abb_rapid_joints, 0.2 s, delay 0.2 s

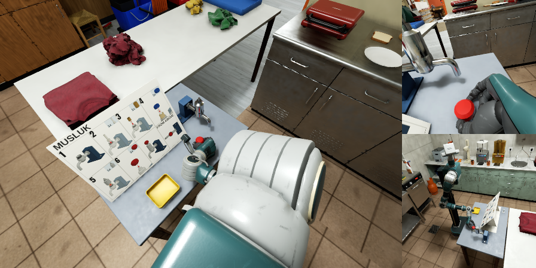R joints -26 13 3 107 -44 -76 151, 315 -410 16, 60 -37 -70, -52 -85 1, 22, tips 17 21 124, 16 71 125, 6 45 63, -10 43 56, -22 42 51. Torso joints 820. Base. Head -57 57. Camera 88 -62 728, 29 -45 -84, -84 -54 0
MoveAbsJ [-26.4,13.1,2.7,106.6,-44.2,-76.0,151.1], vmax, fine, tool0;
g_MoveTo 21.7;
Set_thumb [16.6,21.1,124.4];
Set_index [15.6,70.8,125.4];
Set_middle [6.2,44.8,63.0];
Set_ring [-9.8,43.4,55.7];
Set_little [-22.0,41.8,51.0];
Set_torso [819.7];
Set_base [0.0,0.0,0.0];
Set_head [-57.3,57.2];

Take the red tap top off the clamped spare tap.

MoveAbsJ [-26.4,13.0,2.7,106.5,-44.1,-76.0,151.0], vmax, fine, tool0;
g_MoveTo 33.8;
Set_thumb [15.4,11.8,124.5];
Set_index [15.1,80.8,125.4];
Set_middle [6.2,43.8,68.0];
Set_ring [-9.8,42.4,57.7];
Set_little [-22.1,41.8,54.0];
Set_head [-57.3,57.1];
